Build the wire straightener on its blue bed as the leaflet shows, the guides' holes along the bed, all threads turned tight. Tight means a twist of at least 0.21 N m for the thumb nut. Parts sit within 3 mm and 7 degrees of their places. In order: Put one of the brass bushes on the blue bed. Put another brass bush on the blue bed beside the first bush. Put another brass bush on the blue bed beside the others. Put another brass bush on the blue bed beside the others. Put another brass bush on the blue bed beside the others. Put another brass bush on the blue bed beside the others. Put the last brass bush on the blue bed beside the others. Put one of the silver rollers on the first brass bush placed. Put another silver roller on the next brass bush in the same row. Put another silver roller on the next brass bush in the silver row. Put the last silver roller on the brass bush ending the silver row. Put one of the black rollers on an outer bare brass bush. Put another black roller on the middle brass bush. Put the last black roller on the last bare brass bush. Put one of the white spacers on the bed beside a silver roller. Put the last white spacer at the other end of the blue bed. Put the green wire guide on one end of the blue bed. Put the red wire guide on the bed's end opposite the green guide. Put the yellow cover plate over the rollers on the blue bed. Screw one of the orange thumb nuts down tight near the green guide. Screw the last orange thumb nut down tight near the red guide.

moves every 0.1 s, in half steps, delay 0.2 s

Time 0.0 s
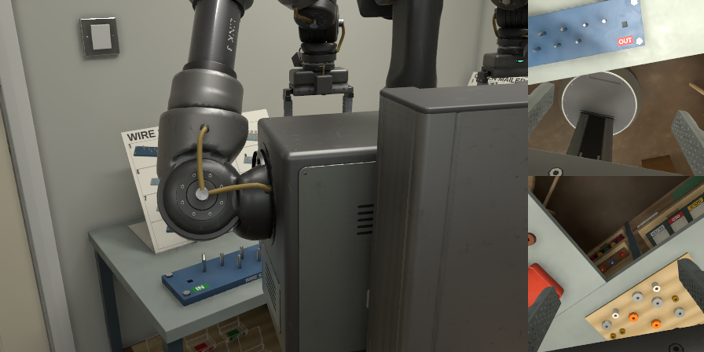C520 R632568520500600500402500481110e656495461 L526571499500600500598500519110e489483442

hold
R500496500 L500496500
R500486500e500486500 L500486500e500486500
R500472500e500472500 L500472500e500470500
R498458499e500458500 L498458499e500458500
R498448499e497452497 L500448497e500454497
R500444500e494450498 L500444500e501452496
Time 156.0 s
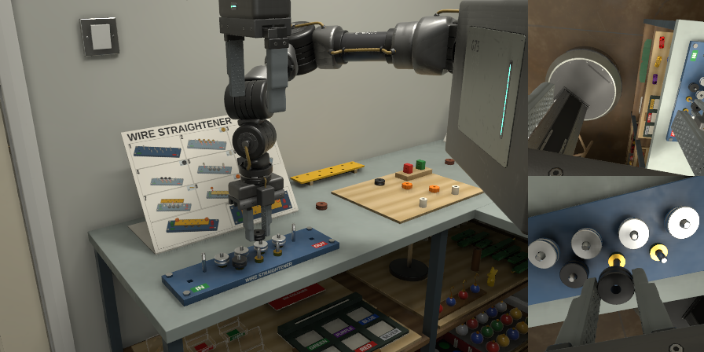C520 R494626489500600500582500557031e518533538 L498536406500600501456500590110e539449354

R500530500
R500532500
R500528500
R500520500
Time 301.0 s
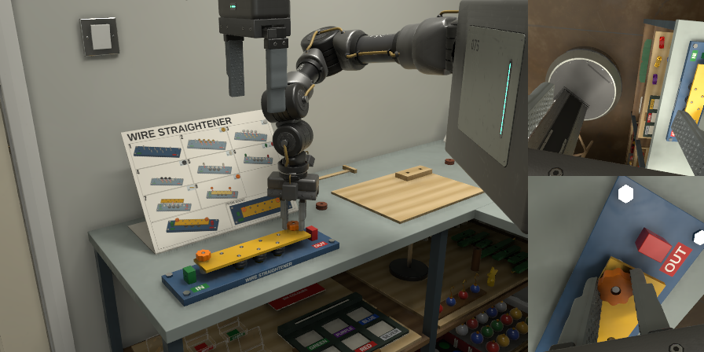C520 R514631512500600500590500456028e536536561 L498536406500600500456500590110e539449354

R502498501500618500500e502502501
R502498501500610500500
R502498501500592500500
R502498501500564500500
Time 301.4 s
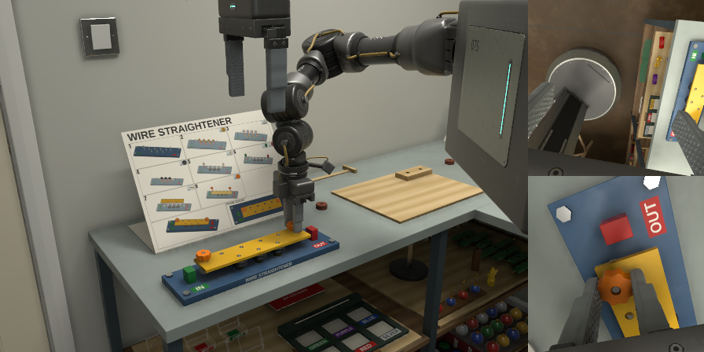C520 R514631512500600500528500404028e537537562 L498536406500600500456500590110e539449354

R502498501500530500500
hold
R502498501500500500500
hold
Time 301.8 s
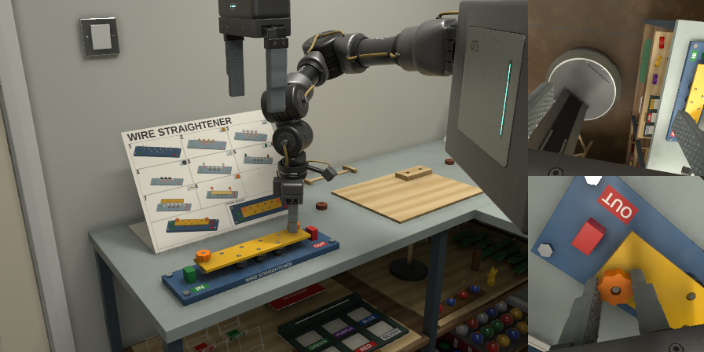C520 R514631512500600500491500400028e537538562 L498536406500600500456500590110e539449355

R502498501500500500511
hold
hold
hold
R501500498500492500500
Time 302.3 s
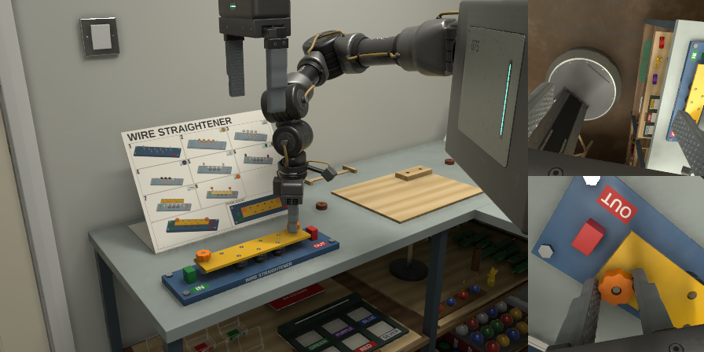C520 R514631512500600500490500400039e537538562 L498536406500600500456500590110e539449355

R500500497500452500500
R498500499500410500500e494490495
R500500500500388500500
R500498500500382500500
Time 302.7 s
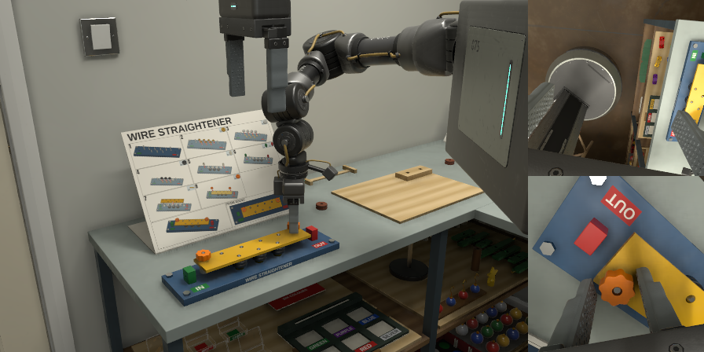C520 R514631512500600500512500401039e537537562 L498536406500600500456500590110e539449355

R501500498500380500500
R500500500500382500500e495492496
R500500500500382500500
R500498500500382500500
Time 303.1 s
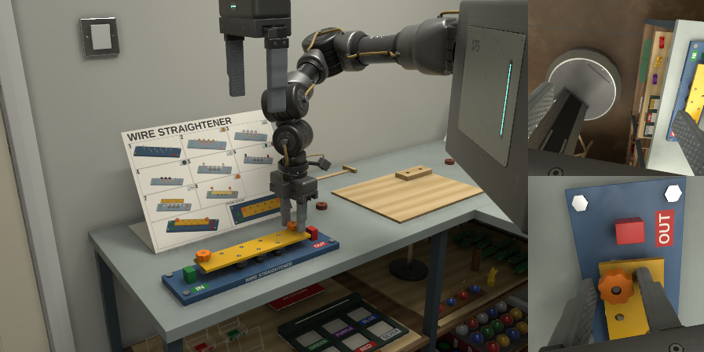C520 R514631512500600500581500442039e536536561 L498536406500600500456500590110e539449355

R501500498500382500500e495492496
R500500500500382500500
R500500500500380500500
R502500501500380500500e497490497
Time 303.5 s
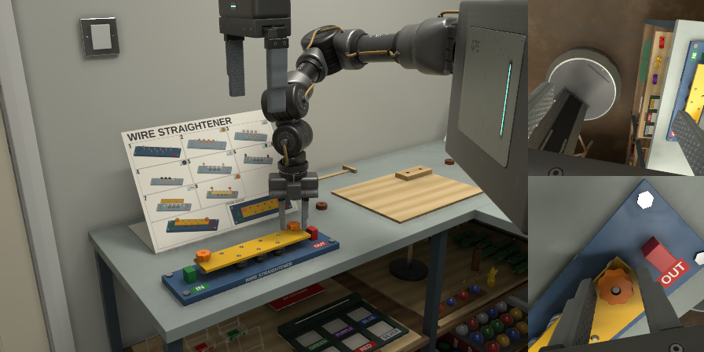C520 R514631512500600500598500520039e536534561 L498536406500600500456500590110e539449355

R500498500500382500500
R500498500499382502500
R500500500500382500500
R500500500500380500500e497490500
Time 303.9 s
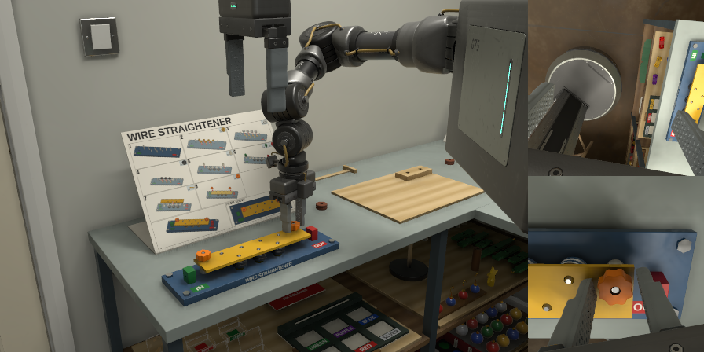C520 R514631512500600500551500586039e535532560 L498536406500600500456500590110e539449354

R500500500500382500500
R500500500500382500500
R501498498500382500500e495488496
R500500500500380500500
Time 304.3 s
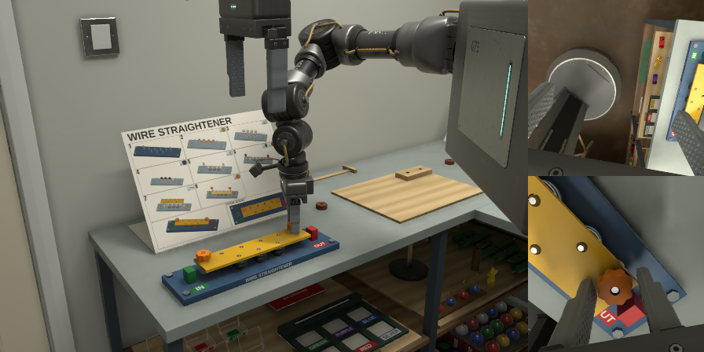C520 R514631512500600500470500595039e535531560 L498536406500600500456500590110e539450355

R500500500500380500500
R500500500500382500500
R500500500500382500500e498488499
R500500500500380500500
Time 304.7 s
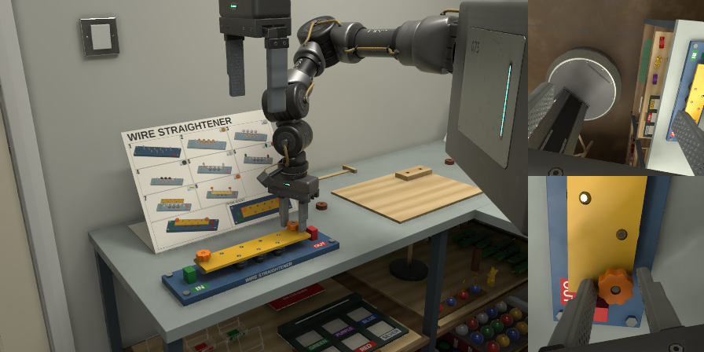C520 R514631512500600500409500542039e534529559 L498536406500600500456500590110e539450355

R500498500500380500500
R501500498500388500500e497490497
R500500500500422500500
R500502500500458500500
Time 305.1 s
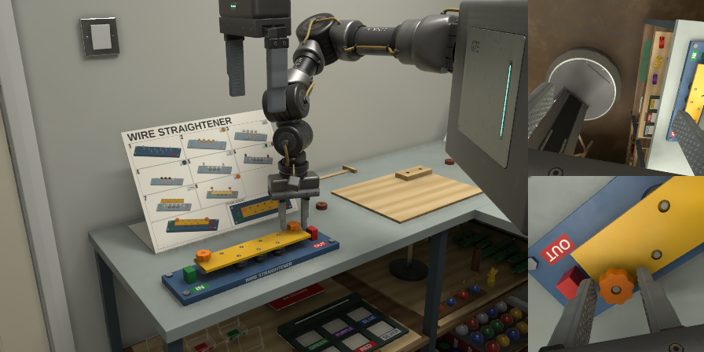C520 R514631512500600500408500460039e533527558 L498536406500600500456500590110e539449355

R500502500500484500500
hold
hold
R500498500500500500479
